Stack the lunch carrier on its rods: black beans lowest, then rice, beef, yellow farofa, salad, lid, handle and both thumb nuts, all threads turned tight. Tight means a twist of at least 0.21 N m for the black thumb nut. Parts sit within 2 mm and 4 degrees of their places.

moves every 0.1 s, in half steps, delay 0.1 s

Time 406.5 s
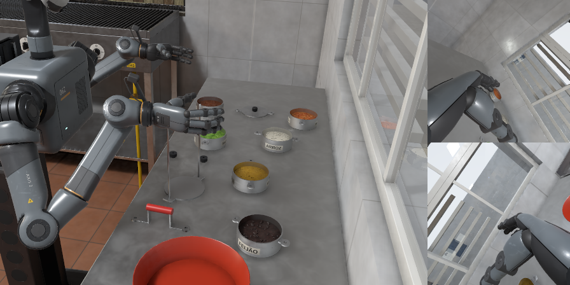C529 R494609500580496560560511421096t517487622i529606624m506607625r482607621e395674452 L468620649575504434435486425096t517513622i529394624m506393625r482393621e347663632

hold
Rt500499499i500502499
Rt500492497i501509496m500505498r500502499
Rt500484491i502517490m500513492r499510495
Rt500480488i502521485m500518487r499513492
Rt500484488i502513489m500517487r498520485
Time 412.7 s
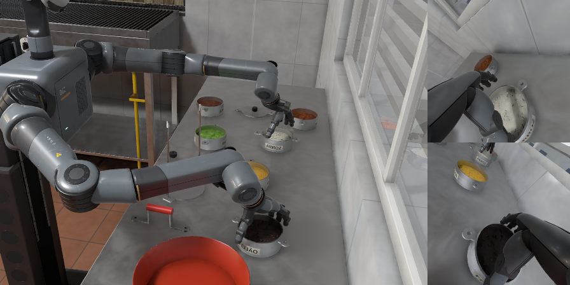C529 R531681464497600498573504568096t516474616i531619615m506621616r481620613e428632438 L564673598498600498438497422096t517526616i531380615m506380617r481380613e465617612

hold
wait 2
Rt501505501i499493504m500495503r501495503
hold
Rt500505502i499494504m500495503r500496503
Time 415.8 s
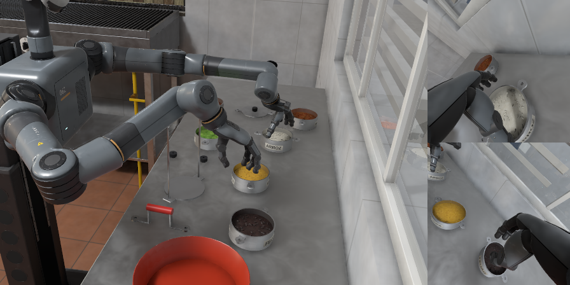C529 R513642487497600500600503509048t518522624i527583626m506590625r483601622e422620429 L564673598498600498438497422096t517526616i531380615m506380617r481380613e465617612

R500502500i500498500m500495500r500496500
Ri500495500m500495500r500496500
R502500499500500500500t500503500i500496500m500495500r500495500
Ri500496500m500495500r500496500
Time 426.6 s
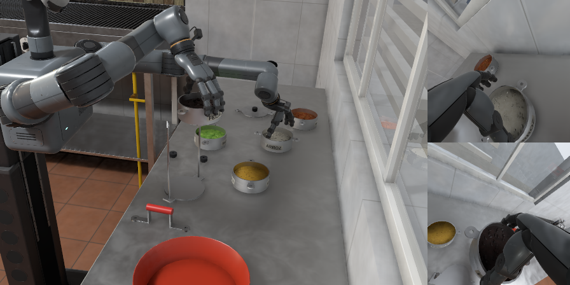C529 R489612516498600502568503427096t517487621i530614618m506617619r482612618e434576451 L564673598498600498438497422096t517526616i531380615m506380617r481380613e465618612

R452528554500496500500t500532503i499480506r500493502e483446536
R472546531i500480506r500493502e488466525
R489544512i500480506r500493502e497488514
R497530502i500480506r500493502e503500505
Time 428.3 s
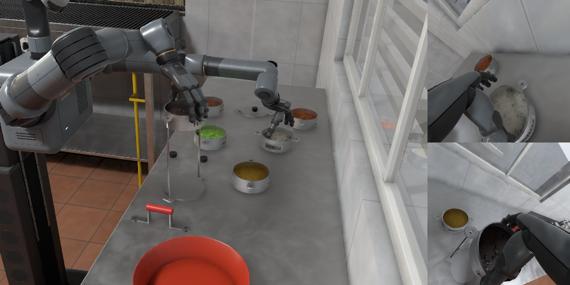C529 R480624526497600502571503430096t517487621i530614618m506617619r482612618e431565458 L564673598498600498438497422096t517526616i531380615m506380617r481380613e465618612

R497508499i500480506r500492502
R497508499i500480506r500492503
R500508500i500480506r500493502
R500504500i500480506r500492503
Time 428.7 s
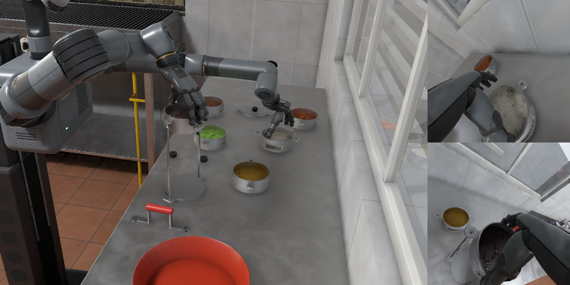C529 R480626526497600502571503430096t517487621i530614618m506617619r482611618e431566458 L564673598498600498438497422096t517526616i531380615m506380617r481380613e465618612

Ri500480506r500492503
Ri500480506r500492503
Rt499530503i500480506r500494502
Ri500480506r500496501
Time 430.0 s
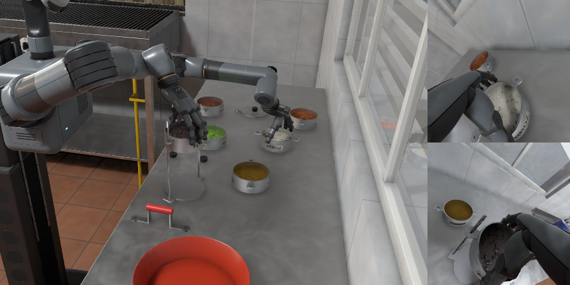C529 R480644526496600502571504430096t517487621i530614618m506617619r481612619e436572459 L564678597498600496439495421096t517526616i531380615m506380617r481380613e465620611

R497572499t500529503i500480506r499496501
R497574499i500480506r499495501
R499574498498500501500i500480506r500492503
R499572498i500480506r500491503e519530514
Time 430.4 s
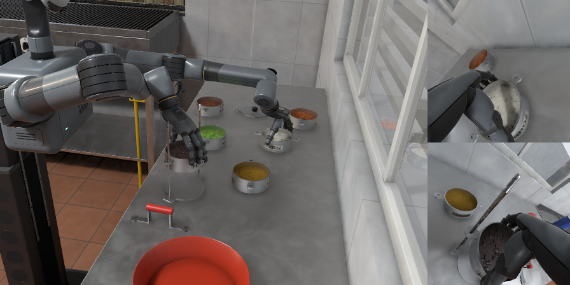C529 R480660526496600502571504429096t517487621i530614618m506617619r481612618e441579461 L564679597498600496439496421096t517526616i531380615m506380617r481380613e465621611

R498568501i500480506m499483503r500492503e517528515
R498556501i500480506r499494502e515528512
R499542498i500480506r499495502e510524508
R499528498i500480506m499483503r499495501e506516506
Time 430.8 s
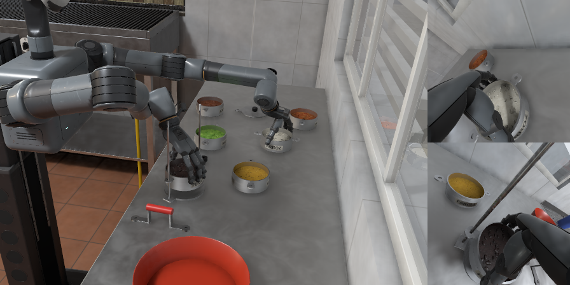C529 R480675526496600501571504429096t517487621i530614618m506617619r482612619e445586464 L564679597498600496439495421096t517526616i531380615m506380617r481380613e465620611

R499520498i500480506m499483503r499495501e504510502
R498508501i500480506m499483503r499494502
Ri500480505m499483503r499491503
Rt501528503i500479506m499483503r499491503
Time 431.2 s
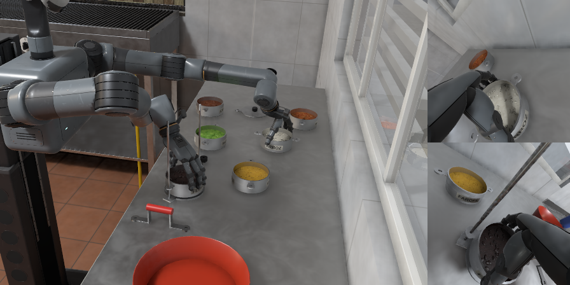C529 R480680526496600501571504429096t516487621i530614618m506617619r482612618e446589465 L564679597498600496439496421096t517526616i531380615m506380617r481380613e465620611

Ri500480506m499483503r499493502
R500504500t500521503i500485505m499487503r499495502 Lt500498500i499505503m500503502r500502502
Rt500507502i500495502m500496501r500498501 Lt500496501i499508505m500505504r500504503
Rt500499500i500500499m500501500r500501500 Lt500495501m500505503r500504503
Rt500499499i500501499m500501499r500501499 Lt500495502i500501500m500506503r501505503
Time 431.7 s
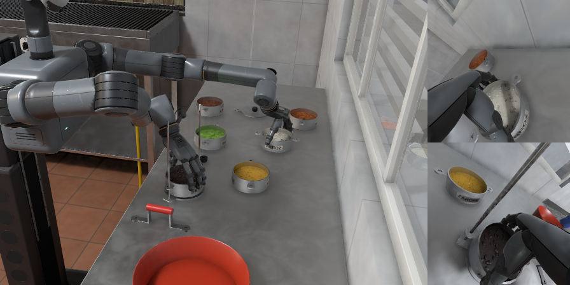C529 R480680526496600501571504429096t517486621i530614618m506617619r481612619e446589465 L564679597498600496439496421096t517524616i530383618m506382619r481382614e465621611

Rt500500499i500502499m500502498r500502498 Lt500495503m500506503r500505503
Rt500499499i500502499m500502498r500503498 Lt500501500m500505503r500505503
Rt500493498i501506496m500505496r499506496 Lt500494502i500505503m500501500r501505503
Rt500489496i501507494m500504497r499507495 Lt500479505i499514505m500506500
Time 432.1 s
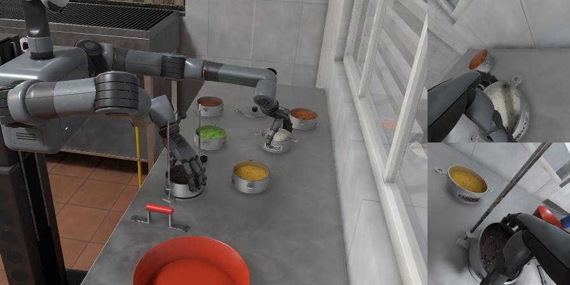C529 R480680526496600501571504429096t516484619i530617616m506620617r481614617e446589465 L564679597498600496439496421096t517522618i530385618m506387622r481388618e465621611

Ri501505497m500501500 Lt500463507i499521507m500510501
Ri500501500m500498501 L501500502t501461506i499522506m500513502
Ri500498502m500498501 Li499522505m500514502r500501501
Ri500497503 Li499522505
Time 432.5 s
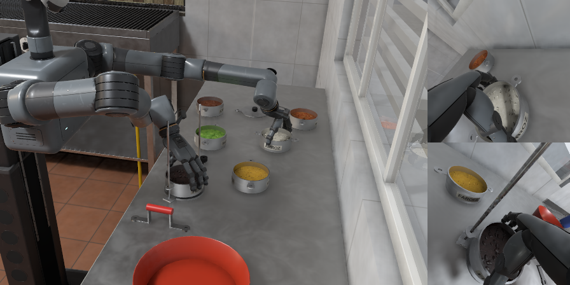C529 R480681526496600501571504429096t516474615i531623612m506622615r481621612e446589465 L564679597498600496439496421096t516517619i530389620m506387621r482391620e465620611

Li499521505m500515502r500502501
Li499520505r500507502
hold
R500496500
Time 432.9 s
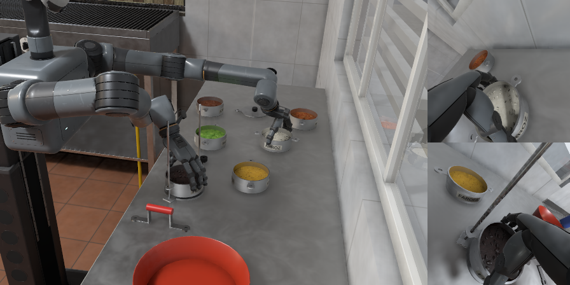C529 R480681526496600501571504429096t516474615i531620615m506621615r481621612e446589465 L564679597498600496439495421096t516516619i530389620m506386621r482391621e465620611

R500482500
R500464500t501499499
R500440500
R500420500t500498499 L500500500
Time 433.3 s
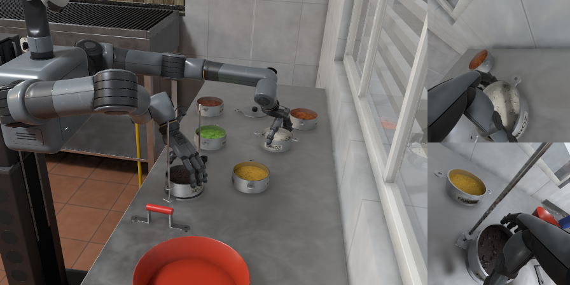C529 R480677526496600501571504429096t517474616i531620615m506621615r481621612e445587464 L564679597498600495439495421096t517516620i530389619m506386621r482391621e465620611

R500404500e474448486 L500484500i499522506m500518503
R500394500e469444487 L499464498501502497500
R500388500e468448488 L490438492501508497500
R497390499 L477420484500514500500
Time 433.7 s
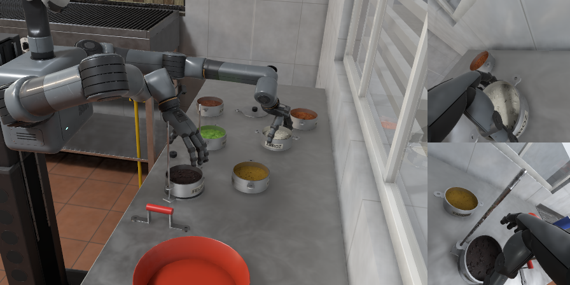C529 R480656526496600501571504429096t517473615i531620615m506621616r481621612e440577461 L564676597498600495438495422096t517515620i530388619m506385621r482391620e465619612

R497390499 L463416467500526500500t500466503i499523506r500508502
R499390498 L448422455500538500500
R503392493499500498500 L438428448500544500500
R510400483498498494500e467466486 L433428444500548500500t500467503i499523506r500509502
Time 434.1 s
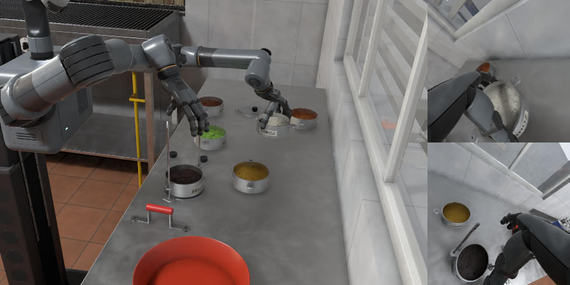C529 R480632526496600501571503429096t517473615i531620615m506621616r481621612e433568459 L556659591498600496424496435096t518515620i530388619m506385621r482391620e461614625

R530420458499492484500 L431428441501552502500i499524506m500519503
R549442430498486472500 L430428439501552502500t499468503i499524506r500509502
R565460410498482468500 L432426435500552500500i499524506r500508502
R572472403496482466500 L432426435498552501500i499524506r500508502
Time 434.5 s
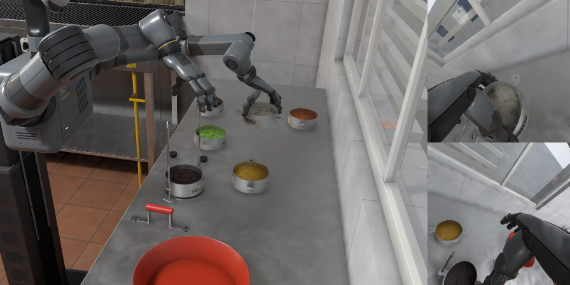C529 R487614518508600500574494434096t517473615i531620615m506621616r481621612e425564451 L541644579498600498405498468096t518515621i530388619m506385621r482391620e456609635

R572478403494482466500 L431426438498552501500i499524506
R570480407490482468500e452530440 L432428439498550501500t498468503i499524506
R566482405487482470500e452530448 L431426441500552500500i499524506
R560486404486482473500e454532454 L431426441500552500500t498469503i499524506m500520503
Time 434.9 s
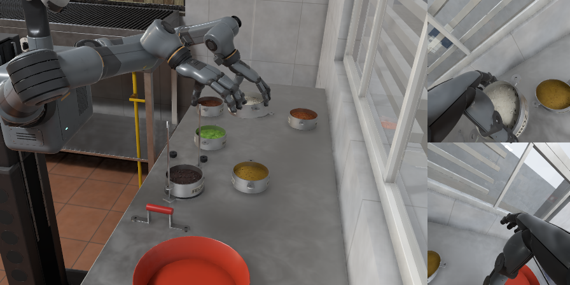C529 R504608496532595498579472445096t517473615i531620615m506621616r481621612e415571436 L526629565498600499400498507096t518515621i530388619m506385621r482391620e453605639

R552488402485484474500e453532459 L431426438498550501500i499524506
R543490403484486477500 L433428437498550501500i499524506
R531492414487486480500 L429434435500550500500i499524506
R519492429488488482500 L425440435500548500500i499524506r500509502
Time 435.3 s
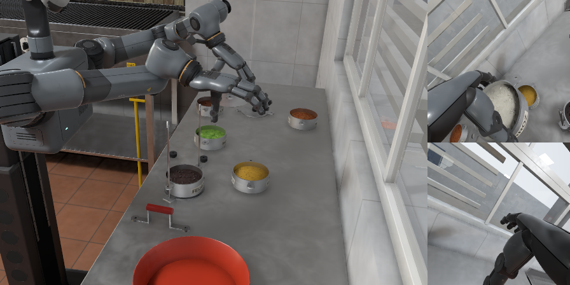C529 R516604475549587493578452460096t517473615i531620615m506621616r481621612e405578427 L510614553498600501410498544096t517515620i530388619m506385621r482391620e454602637

R511494449489492488500 L420454431498542501500t498470503i499524506
R506496467493496493500 L418468430498536501500i499524506
R504498485 L418486430500530500500i499524506
R501500497 L422502432500524500500i499524506
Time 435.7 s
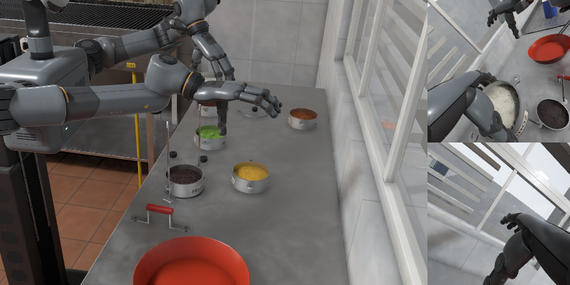C529 R520603463558581490576442470096t517473615i531620615m506621616r481621612e398582423 L492604538499600502430498571096t517515620i530388619m506385621r482391620e458599630

L433524444498518501500i499524506
L450544459498512501500t498471503i499524506
L473554477500506500500i499524506
L491552494i499524506
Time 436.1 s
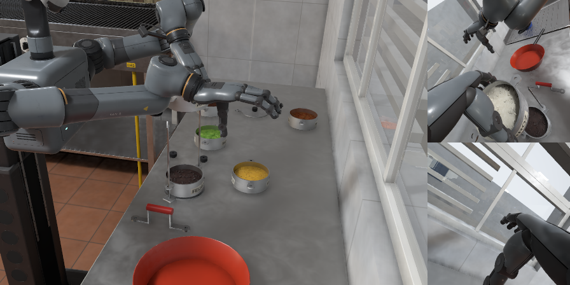C529 R520603462558581490575442470096t517473615i531620615m506621616r481621612e398582423 L478609525499600502441498581096t517515620i530388619m506385621r482391620e461601624

L498544501i499524506
L500532500i499524506
L498516501t497472503i499524506m500521503
L498502501500502500500i499524506
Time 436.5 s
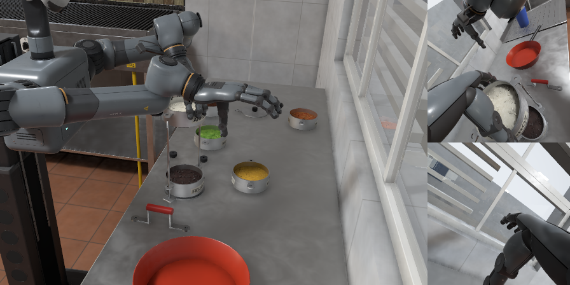C529 R520603462558581490576442470096t517473615i531620615m506621616r481621612e398582423 L477619524499600502441498581096t517515620i530388619m506385621r482391620e461605625

Li499524506
L500498500i499524506
Li499524506
L502500499501500502500t498473503i499524506
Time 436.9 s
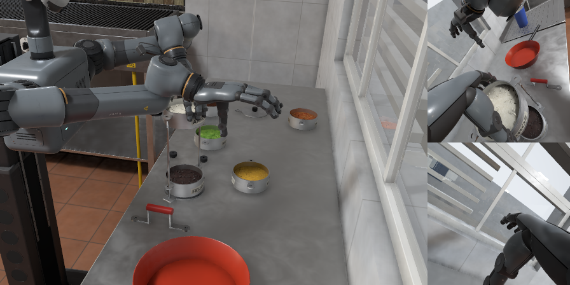C529 R520603462558581490575442470096t517473615i531620615m506621616r481621612e398582423 L477620524499600502442498582096t516515620i530388619m506385621r482391620e461606626

L502500496503500505500i499524506
L501502497i499524506r500510503
L499504498i499524506r500510503
L498506501i499524507r500510503
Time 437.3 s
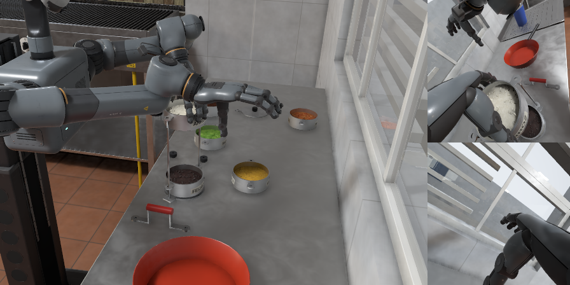C529 R520603462558581490575442470096t517473615i531620615m506621616r481621612e398582423 L478621524497600504442495582096t516515620i530388619m506385621r482391620e461606624

L498506501t499473504i499524507r500511503
L498508501i499524506r500511503
L500510500i499524506m500520503r500511503
L500508500i499523506r500510503
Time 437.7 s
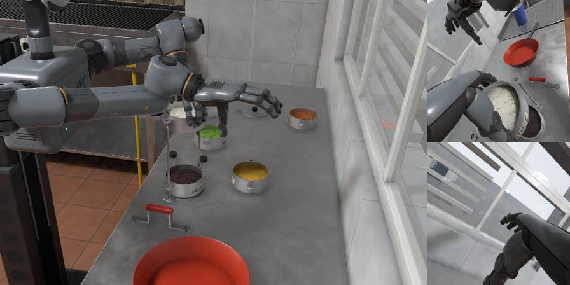C529 R520603462558581490575442470096t517473615i531620615m506621616r481621612e398582423 L478623524497600504442495581096t516517620i530389620m506386621r482392621e461607625

L498506501i500522506r500509503
L498502501i500522506r500508502
Li500522506r500507502
Lt500471504i500522505r500507502
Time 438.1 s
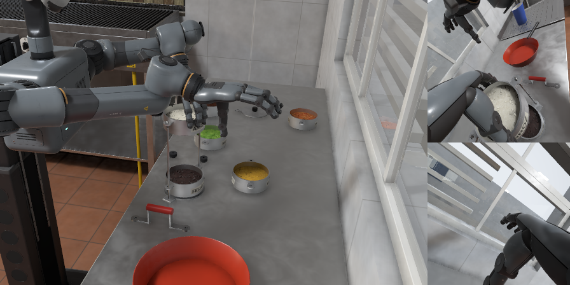C529 R520603462558581490576442470096t517473615i531620615m506621616r481621612e398582423 L478625524497600504442495581096t516517620i530389620m506387621r482392621e461608625

Li500522505r500508502
L500500500i500522505m499519503r500508502
L500514500i500522506m499519503r500508502
L499532498i500522506m499519503r500508502
L497550499i500523506m499520503r500508502
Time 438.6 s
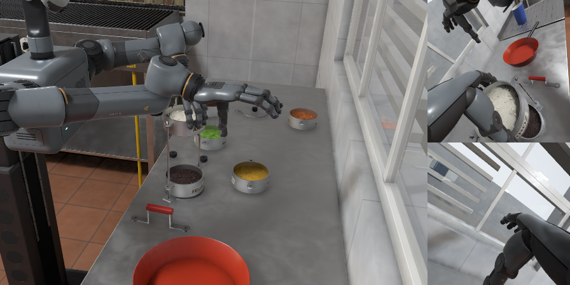C529 R520603462558581490575442470096t517473615i531620615m506621616r481621612e398582423 L478626524497600504442495581096t517517620i530389620m506386622r482392621e461608626

L498562501i500523506m499520503r500509502
L500568500i500523506m499520503r500509502
L500568500i500524506m499520503r500509502e494538509
L499568498i500524506m499520503r500509502
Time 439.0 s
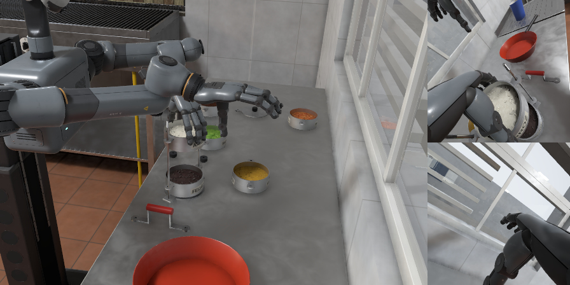C529 R520603462558581490576442470096t517473615i531620615m506621616r481621612e398582423 L478640523497600504442495581096t517516620i530389620m506386622r482392621e460614628

L499568498i500524506m499520503r500509502
L500564500i500524506m499520503r500510503
L498564501i500523506m499520503r500510503
L497550499i500524506m499520503r500510503
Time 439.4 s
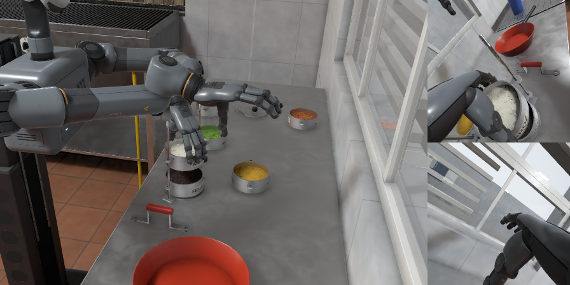C529 R520603462558581490576442470096t517473615i531620615m506621616r481621612e398582423 L479655523497600504442495581096t517516620i530389620m506386622r482392621e458622629

L499536498i500524506m499520503r500509502
L500526500500498500500i500524506m499520503r500509502
L498518501i500524506r500509502
L498508501i500524506m499521503r500509502
